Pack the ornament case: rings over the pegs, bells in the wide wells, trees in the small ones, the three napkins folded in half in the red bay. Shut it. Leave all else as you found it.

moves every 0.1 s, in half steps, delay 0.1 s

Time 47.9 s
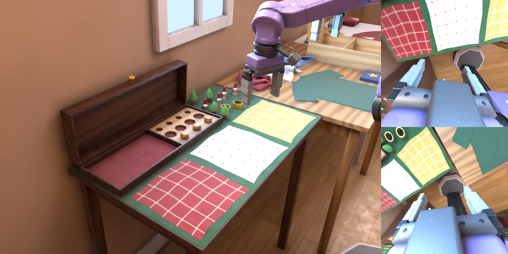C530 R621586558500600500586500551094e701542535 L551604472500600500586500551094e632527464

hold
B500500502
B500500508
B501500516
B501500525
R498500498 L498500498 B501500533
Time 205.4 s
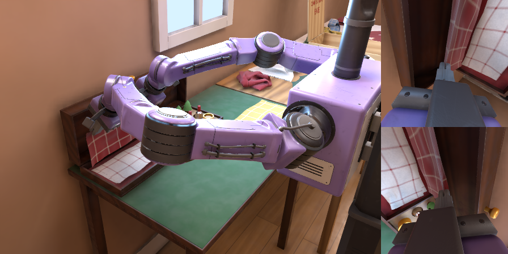C530 R455634511451579537437439547002e561583517 L428634476451579537563561452002e492579381

R500520500 L500520500
R506524497 L504524496
R513524491 L513526491
R519524488 L517524486
R522524484 L522524484
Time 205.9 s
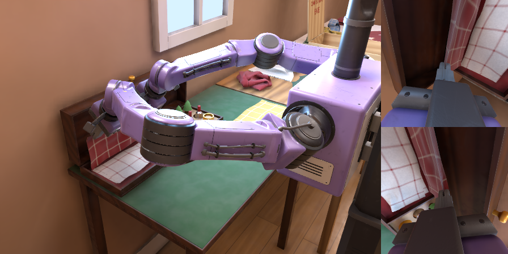C530 R456639511451579537437439547002e561584518 L428639475451579537563561452002e492580381

R522526484e506500519 L522524484
R522526484 L522526484e506518474
R522526484 L522526484
R522524484 L522526484
R522524482 L522524482
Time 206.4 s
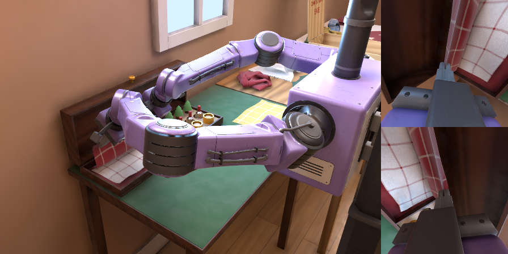C530 R461645507451579537437439547002e562583521 L433645472451579537563562452002e493584375

R524524484 L522524482
R524526484 L522526484
R521526486 L522526484
R522524484 L522526484
R522524484 L522524482
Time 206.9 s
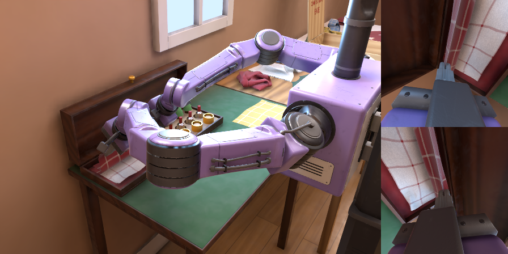C530 R465650504451579537437439547002e563582522 L438649468451579537563562452002e494586372

R524524484 L524524482500500498500
R524524484498500498500 L524524482498500498500
R524524482 L524526482
R524524482496500496500 L522526484496500498500
R524526482e500506504 L522524484
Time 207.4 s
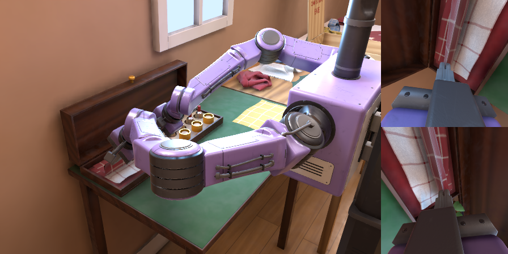C530 R470655500452580536436439548002e563582522 L443655464452580536563561452002e496589368

R522524484 L522522484498500496500
R521522486498500498500 L522520484498500496500
R519518488498500498500 L519518486
R517516488 L517518488498500498500
R515514489498500498500 L515516489
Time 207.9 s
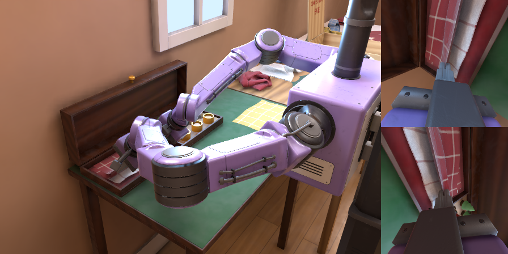C530 R475660497453581535435441549002e563582523 L448660461454581535565558451002e498591365

R513512491498500498500 L511512491498500498500
R509508493 L507508493
L504504496
hold
hold
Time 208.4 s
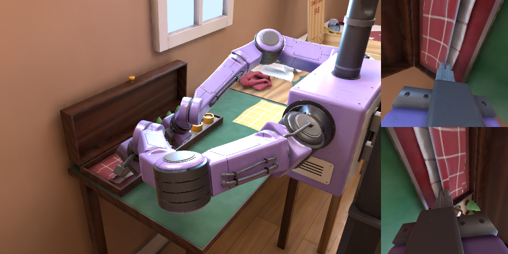C530 R477662495454582534435443549002e563582523 L449662459455582535566557451002e499591364

hold
R500500502500500500515 L500498500500500500515
hold
hold
hold
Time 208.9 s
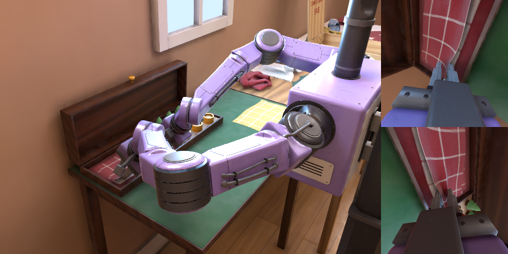C530 R477662495454582534435443549017e563582523 L449662459455582535566557451017e499591364

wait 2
R504494496 L504494498
R509486495 L507488495
R513478491 L511480491
R515474489 L515474489
R517470486e506482505 L517470488
R517468486 L519466488
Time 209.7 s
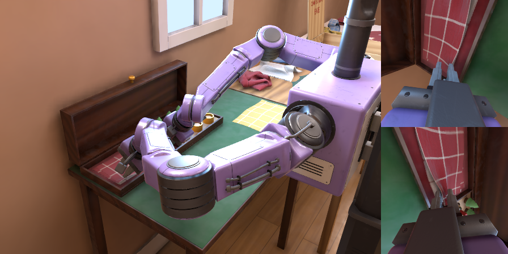C530 R479659494454582534435443549017e563580523 L451659458455582535566557451017e500592362

R519468486 L519466486
R517468488 L517468488
R513478491 L513480491
L506490497
hold
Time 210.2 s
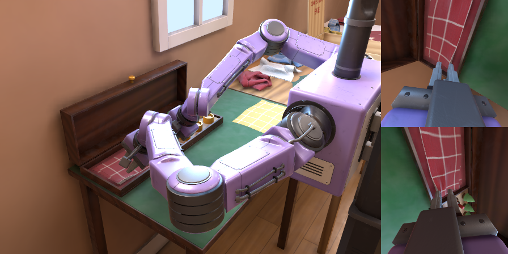C530 R482652491454582534435443549017e565575524 L455652455455582535566557451017e504595357

hold
R514496497496500496539 L514496497496500498539
R533492495495500491500 L533492495493500493500
R555486493491500487500e517480530 L555486491491500489500
R571482493489500485500e524474538 L571482493489500485500
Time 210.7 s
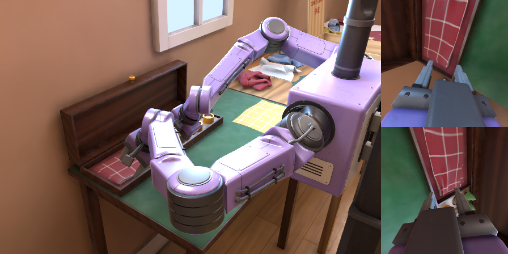C530 R485652490456584533433446550056e566574525 L458652455456584533567555449056e504594357

R589480498488500483500e533468549 L589480498488500483500
R602480510486500483500e543464558 L602480510486500481500
R610484529484500480500e555468576 L610484529484500480500
R612490549484500478500e564476586 L610490549482500478500
R608496569486500479500e572486591 L606496566484500480500e444422599
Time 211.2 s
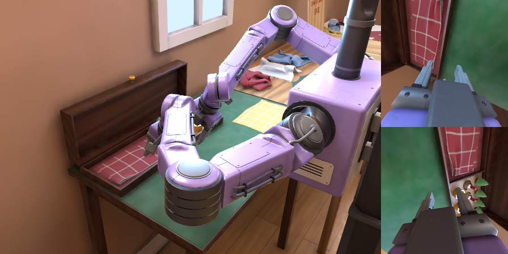C530 R507648494469592523426461555056e576566540 L480648458469592523574539444056e501588362

R601500580490500483500e580492590 L601500578487500485500
R596504586491500487500e588496587 L599504584491500489500
R596504586493502489500e595500583 L596504586493500489500
R596504586493502489500e601506578 L598504588495500489500
R596502586493500489500e608512573 L596502588495500489500
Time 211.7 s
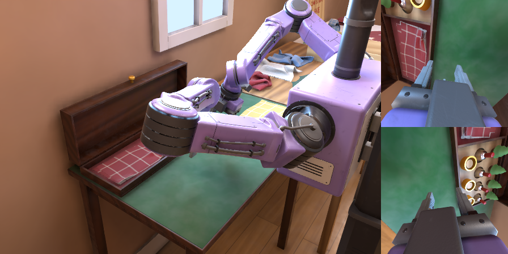C530 R526648509477596517423471558056e591565555 L499648473477596516577528442056e492575383

R596504588493500489500e616518567 L596502588495500489500
R596504588495500489500e623522560 L596502588495500489500
R596504588495500489500e628530550 L598504588495500489500
R596504586495500489500e633536541 L598504588495500489500
R596504586493502489500e636544529 L598502588495502489500
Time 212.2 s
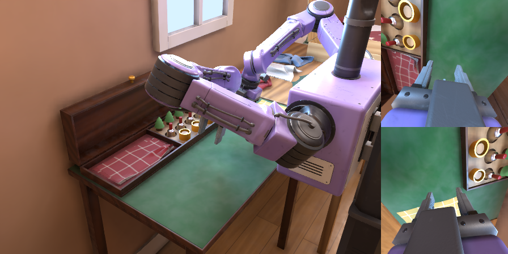C530 R548648530484598512421480559056e622570572 L521649494484598511579519441056e493565418

R596504586493502489500e641550519 L596502588495502491500
R594502587493500489500e640558507 L596502588495500491500
R596502586495500489500e639566495 L596502588495500489500
R596504588495500489500 L596502588495500489500
R596504586495500489500 L596502588493500489500
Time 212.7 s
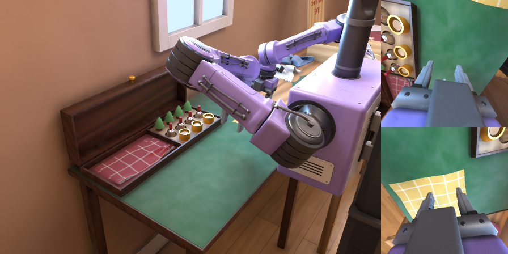C530 R569649548491599506421489560056e652583573 L541649512491599506579511440056e503565443

R594504587493500489500 L596502588495500489500e567526597
R596504586493500489500 L596502588495500489500e570534591
R593504583493500489500 L593504583495500489500e569538581
R587506577493500487500 L587506577493500489500e571538573
R578518568 L578518568e568540563
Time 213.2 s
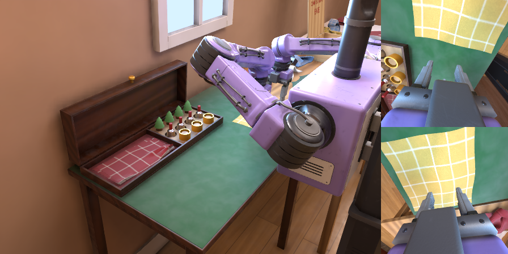C530 R586649565496600501420496560056e670598566 L559650529497600501580503440056e515570459

R569534555 L567532557
R555552539 L550548543
R542560526 L537558530502500498500e531552531
R527558517 L524560518e512560521
R515554509 L513556511e501562514
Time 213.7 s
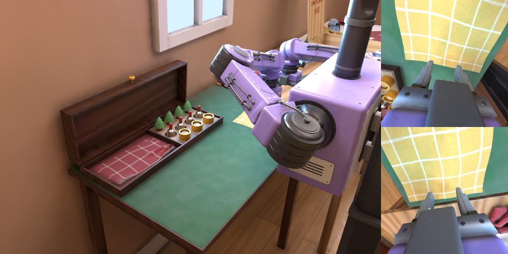C530 R599659575500600500420500560056e681610557 L572659539500600499580500440056e528582471

R508546505 L506546505e495552508
R504538500 L502536502e494542503
R502526500 L502526500
R500518500 L500520500
R500514500 L500516500
